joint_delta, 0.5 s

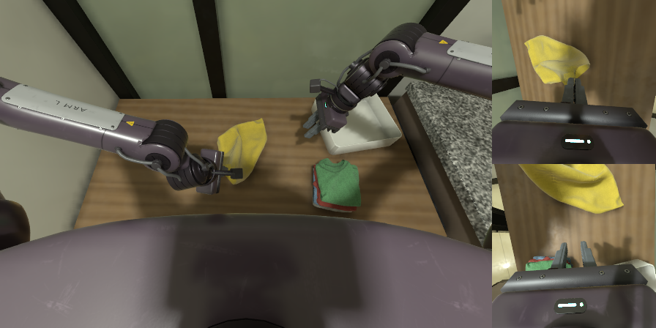R joints 97 56 -108 103 -62 15 49, 480 -194 216, 1 35 -94, 100 -2 0, 26. L joints 95 39 -124 134 -45 -41 69, 362 69 167, 40 -25 -88, -89 13 -44, 2. Torso joints 813. Base. Head 0 64. Camera 118 -1 722, 43 0 -90, 0 -100 0

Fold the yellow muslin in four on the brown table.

L412482478484522440487498 B500500500
